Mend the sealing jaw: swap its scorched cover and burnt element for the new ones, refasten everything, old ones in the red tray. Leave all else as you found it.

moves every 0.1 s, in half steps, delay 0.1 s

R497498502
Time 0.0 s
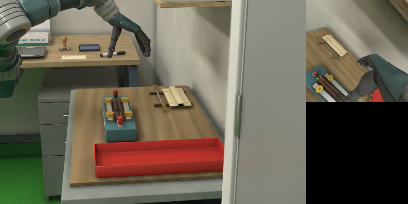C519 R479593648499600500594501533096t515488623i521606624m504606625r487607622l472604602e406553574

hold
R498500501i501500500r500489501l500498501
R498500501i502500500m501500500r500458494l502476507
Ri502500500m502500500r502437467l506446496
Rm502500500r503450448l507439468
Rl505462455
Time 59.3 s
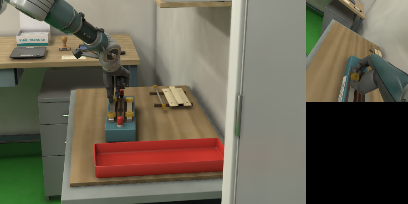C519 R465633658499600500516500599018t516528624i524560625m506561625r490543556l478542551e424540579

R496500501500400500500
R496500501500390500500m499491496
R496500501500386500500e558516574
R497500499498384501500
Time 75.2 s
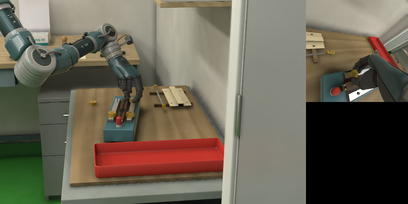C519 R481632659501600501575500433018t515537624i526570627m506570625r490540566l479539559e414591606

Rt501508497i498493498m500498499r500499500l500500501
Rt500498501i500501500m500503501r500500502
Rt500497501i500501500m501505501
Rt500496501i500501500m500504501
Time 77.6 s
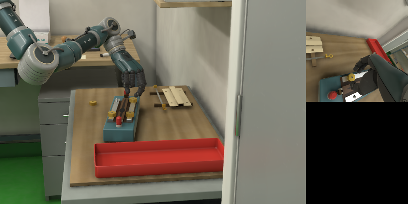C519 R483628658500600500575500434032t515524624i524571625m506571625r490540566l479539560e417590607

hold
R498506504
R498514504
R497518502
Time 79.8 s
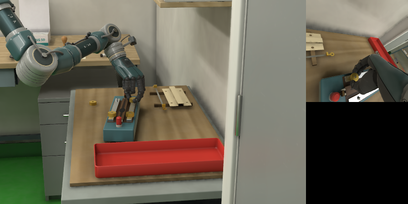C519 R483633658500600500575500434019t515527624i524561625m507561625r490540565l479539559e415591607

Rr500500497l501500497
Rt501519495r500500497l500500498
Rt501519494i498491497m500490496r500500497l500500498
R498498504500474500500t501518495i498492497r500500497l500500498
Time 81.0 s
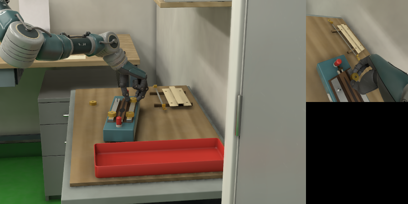C519 R483633659500600500584500555018t516528624i523561625m506560625r490541557l478541551e413570582

R497500502500430500500t500516496i500492498r500502499e540428495
R498500501500432500500
R498500501500434500500t499512497i499494498m500493497
R496500501500434500500m500494498
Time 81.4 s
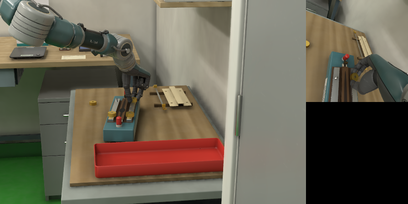C519 R483633659500600499547500588018t516527624i524560625m506559625r490543556l478542551e420556580

R496500501500424500500t499514496m500493497
R497500502501410502500t499516496i499493498e535520546
R497500502501400502500i499492498m499492497
R496500501500392500500e558510577
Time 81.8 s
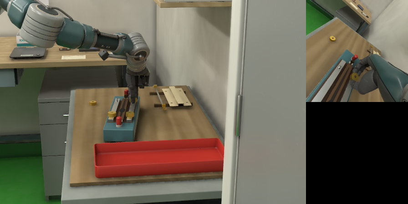C519 R483633658500600500490500600018t516528624i524561625m507560625r490543556l478542551e426558587

R496500501499386498500
R496500501497384499500m500492496
R497500499497384499500e556494600
R497500499497384499500
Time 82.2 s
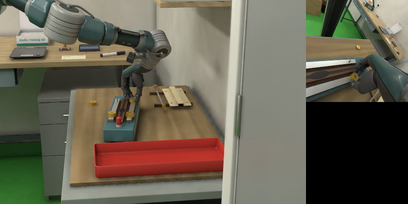C519 R482633658501600501421500561018t516528624i524561625m506559625r490543556l478542551e437560604

R497500499497384499500t499509498i499496499m500495498
R497500499497384499500t500501500i500499500m500499500e528486572
R498500501497426499500t500499500i500501500m500501500
R498500501497514499500t500498500i500502500m500502500
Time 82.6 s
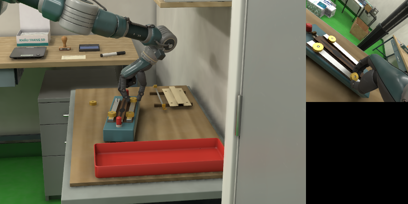C519 R482633658500600501401500485019t516527625i524562626m506560625r490543556l478542551e445557620

R500502500497584499500t500498500i500502500m500502500
R497502499500610500500t500497500i500502500m500502500e477514439
R497502502500614500500t500497500i500504500m499503500
R498500504500616500500t500499500i500505500m499502499
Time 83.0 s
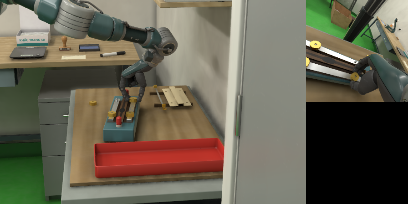C519 R483633658500600500408500540024t516525624i524564625m506564626r490543556l478542551e443558614

R498500504502616499500i500505500e445508405
R498500504501616497500i500504500
R497500502502612499500
R497500502502604499500e446488428
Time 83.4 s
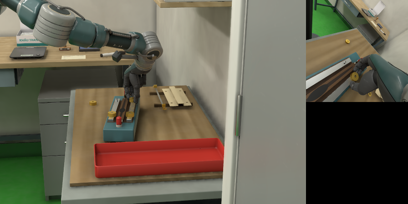C519 R483633658500600499469501595028t516524624i524568625m505566625r490543556l478542551e432559595

R499500503501596497500m501501501r500499501l500499501
R498500504501584497500
R496500505502572499500i500499500m500501500
R495500503502566499500
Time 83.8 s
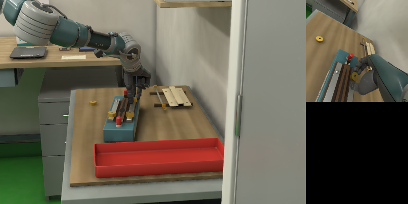C519 R483633658500600499534501594029t515524624i524569625m506567626r490542557l478541552e423556583

R495500503500564500500e474520486
R495498503500566500500i500500501e463550491
R498498504502570499500m500501501r500499502l501500501e462566501
R498500504500576500500t501504500i500497500m501497500r500498509l501498508e464576514
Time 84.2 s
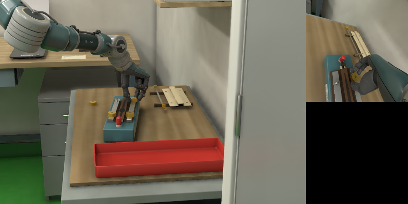C519 R483633658500600500573500568028t514525624i524568626m505567625r490542557l478541552e417560580

R498500501500592500500t501505500i500494500m501495500
R500500500500608500500t500505500i500494500m501495500
R500500500499614498500t500502500i500494500m500499500
R499500503499616498500i500498499m500499499
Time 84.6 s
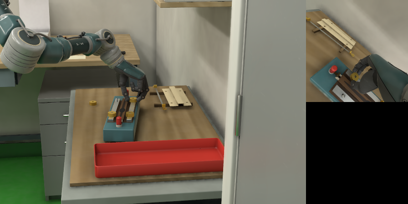C519 R483633658500600501600500506021t514528625i524563626m507563626r490540566l479539559e412575585

R498500504498616501500t504509498i499497499m500497499r500500499l500500499
R497500502498602501500t505516496i499495498m500494498r500500497l501500497
R497500502498560501500t506519494i499493497m499493497
Rr500500497l501501497
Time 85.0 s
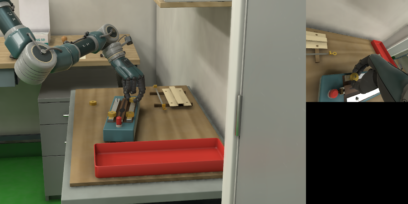C519 R483633658500600501577500437018t513529624i524562625m507562625r490540564l479539558e416588603

R499498503498504501500t505518495i499492498m499493498r500500497l501500498
R499498503m500493498l500500498
Ri498491498r500500497l500500498
R499500503498486501500
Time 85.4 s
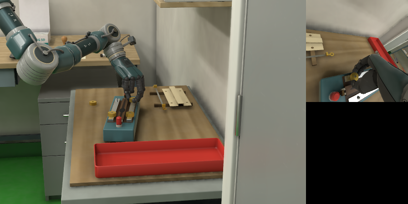C519 R483633658500600500574500433017t514529624i524561625m506561625r490540561l479539555e417590606

R501500504500444500500r500501497l500501498
R501500504500404500500e481450412
R498500504500386500500
R499500506498384501500r500501499l500501498
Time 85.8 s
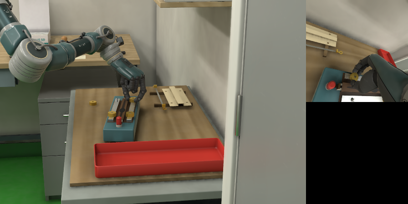C519 R483633658500600500596500473017t515529624i523561626m506560625r490541558l479540553e414585597

R497502507498386501500
R497502507501390502500e507422445
R496502505503406501500t501518495m500495498r499501499
R495502503502420499500
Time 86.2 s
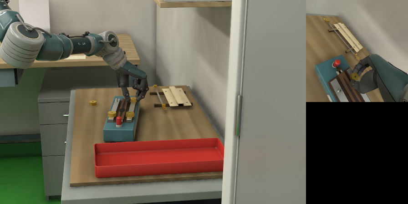C519 R483633658499600499586501550017t516529624i523562626m506560625r490542557l478541551e413570582

R495502503500426500500
R495502503500428500500
R495502503501428502500
R495502503501428502500
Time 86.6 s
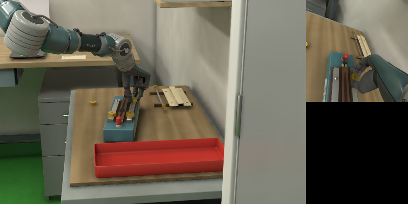C519 R483633658501600500549500587017t515529624i523562626m506560625r490542556l478541551e417562580

R495502503498418501500
R495502503500406500500
R495502503501394502500
R494502502499388503500t500518494r500501499e565504582
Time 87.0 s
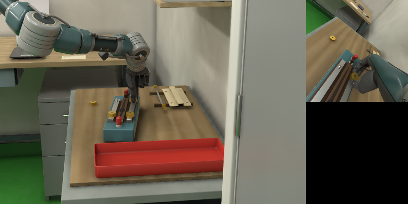C519 R483633658501600500490500599017t515529624i523562626m506560625r490542556l478541551e423564587

R494500502498384501500
R494500502498384501500
R494502502498384501500e560482599
R496502501498384501500
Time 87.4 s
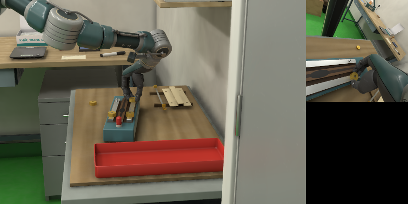C519 R483633658501600501420500560017t515529624i523562626m506560625r490543556l478541551e436564604

R496500498497382499500t500509498i500495499m500497499
R496500498497382499500t500499500i500499500m500499500e531484568
R497500499497434502500i500501500m500501500
R497500499497522502500t500499500i499502500m500502500
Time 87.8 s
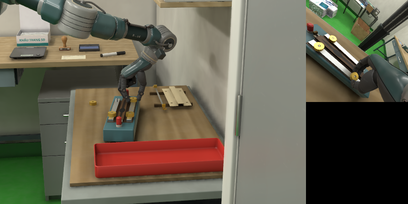C519 R483633658501600501401501484019t515528624i524563626m506561625r490543556l478541551e444560620

R497500499500588500500t500498500i499502500m500503500
R496500501500612500500t500497500i500503500m500503500e472516435
R496500505500614500500t500496500i500507500m500505500r500498504l500500502
R497500507500614500500t500499500i501509500m500505499l500499503
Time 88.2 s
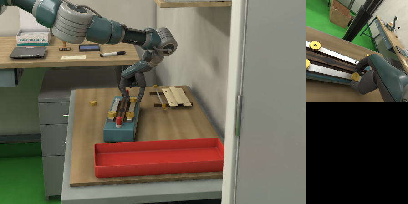C519 R483633657500600500410500543024t515525624i523563625m506566626r490543556l478541551e441561613

R497500507502616499500i501508500r500498507l501498506e444510407
R498500504502616499500i501506500m500501500l500499503
R497500502502612499500m500499501r500500504
R497500502502606499500i500502501r500500502l500500502e443490427
